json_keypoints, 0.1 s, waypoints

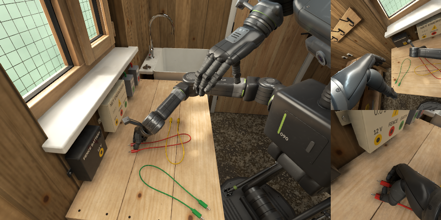R 661 -310 0, 43 15 -89, -9 -98 -20, 12, tips 17 27 107, 17 66 107, 6 44 74, -10 40 66, -21 39 60. L 429 -81 422, 0 0 -100, -100 0 0, 96, tips 15 12 123, 21 -106 124, 4 -106 125, -13 -107 122, -28 -104 102. Base. Camera 676 249 641, -23 -75 -62, -95 30 -1
{"right": {"points": [609.9, -327.9, 107.4, 662.4, -294.7, 3.4, 659.6, -326.1, -3.1], "thumb": [16.9, 27.5, 106.6], "index": [17.4, 65.7, 107.2], "middle": [6.2, 43.5, 74.5], "ring": [-10.0, 40.0, 66.4], "little": [-21.5, 39.2, 59.8]}, "left": {"points": [429.4, -80.8, 541.6, 371.2, -80.7, 421.8, 487.2, -80.6, 421.5], "thumb": [15.1, 12.0, 123.1], "index": [21.1, -105.7, 124.2], "middle": [4.0, -106.2, 125.3], "ring": [-12.5, -106.9, 121.5], "little": [-28.1, -104.4, 102.2]}, "base": [0.0, 0.0, 0.000]}

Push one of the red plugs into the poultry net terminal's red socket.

{"right": {"points": [611.3, -328.2, 104.5, 662.1, -297.4, -0.5, 659.9, -322.0, -5.8], "thumb": [17.4, 32.4, 106.6], "index": [18.1, 60.5, 108.4], "middle": [6.2, 43.5, 74.6], "ring": [-10.0, 40.0, 66.5], "little": [-21.1, 39.1, 59.0]}, "left": {"points": [430.2, -81.1, 541.8, 372.1, -81.1, 421.9, 488.1, -81.0, 421.8]}, "base": [0.1, 0.0, 0.000]}
